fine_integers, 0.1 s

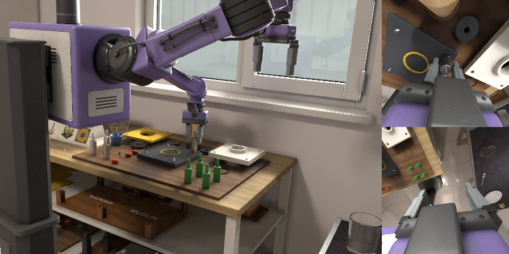R 450 -400 419, 0 0 -100, 0 -100 0, 94. L 610 13 86, 0 0 -100, 46 -89 0, 34. Base. Camera -537 -947 515, 74 63 -24, 66 -75 4
45028,-40024,41865,31395,-15,29,9400,61017,1287,8611,-30526,-7386,-66,3369,0,0,0

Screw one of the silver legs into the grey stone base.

45035,-39992,41876,31395,-15,30,9400,61032,1278,8604,-30468,-7660,-65,0,4,0,-4
